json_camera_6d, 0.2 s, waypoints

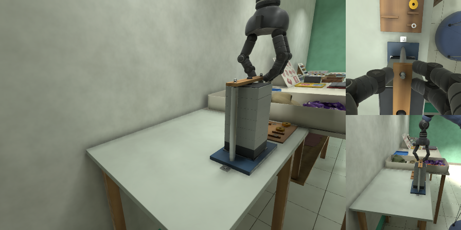R 266 -123 525, 5 96 27, 66 18 -73, 25, tips 0 -25 176, 15 22 178, -15 23 178. Camera 286, -6 -95 -29
{"arm": {"position": [0.266, -0.123, 0.525], "rotation": [0.750, -0.213, 0.626, 0.659, 0.175, -0.731], "gripper": 0.025, "thumb": [0.000, -0.025, 0.176], "index": [0.015, 0.022, 0.178], "middle": [-0.015, 0.023, 0.178]}}

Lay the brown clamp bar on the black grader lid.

{"arm": {"position": [0.267, -0.118, 0.526], "rotation": [0.750, -0.212, 0.626, 0.660, 0.176, -0.731], "gripper": 0.010, "thumb": [0.000, -0.015, 0.173], "index": [0.015, 0.013, 0.175], "middle": [-0.015, 0.015, 0.175]}}
